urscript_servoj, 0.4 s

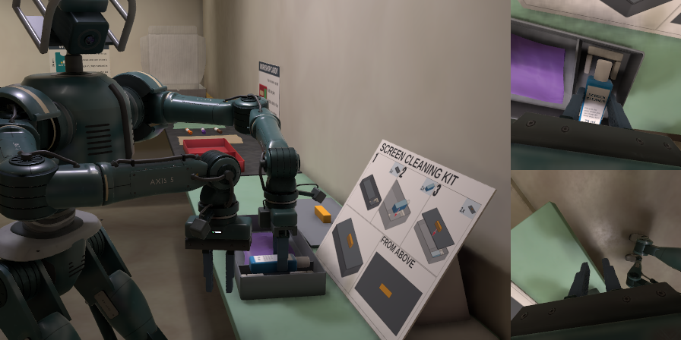R joints 82 46 -85 97 85 -90 -56, 482 -219 89, 0 0 -100, -96 -29 0, 24. L joints 89 5 -101 66 -86 80 -90, 522 -7 60, 0 1 -100, 49 -87 -1, 40. Torso joints 356. Base. Camera 895 -1108 532, -35 91 -23, 93 36 0
servoj([1.4328, 0.8076, -1.4904, 1.6963, 1.4764, -1.5636, -0.9785]) # right
rq_move(199) # right
servoj([1.5573, 0.0930, -1.7683, 1.1543, -1.5046, 1.3937, -1.5756]) # left
rq_move(162) # left
set_torso([0.356])
set_base([0.000, 0.000, 0.0000])

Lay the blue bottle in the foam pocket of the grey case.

servoj([1.5366, 0.0911, -1.7788, 1.1473, -1.5196, 1.3707, -1.5769]) # left
rq_move(166) # left
